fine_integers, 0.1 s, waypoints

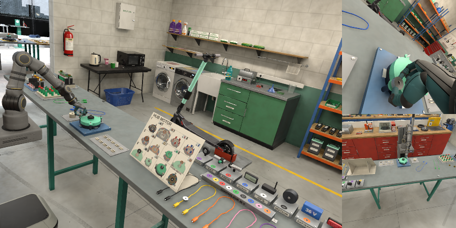R 457 -42 71, 0 0 -100, 86 -51 0, 12, tips 14 22 91, 15 55 92, 6 38 53. Base. Camera -323 -1571 773, 71 62 -34, 69 -71 15
45733,-4214,7081,27237,15596,-39,1211,1375,2163,9100,1525,5461,9184,557,3808,5258,0,0,0

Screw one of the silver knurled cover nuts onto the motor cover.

45870,-4183,7010,28340,13304,-7,0,1420,2781,8832,1571,4530,8838,559,3810,5248,4,2,0
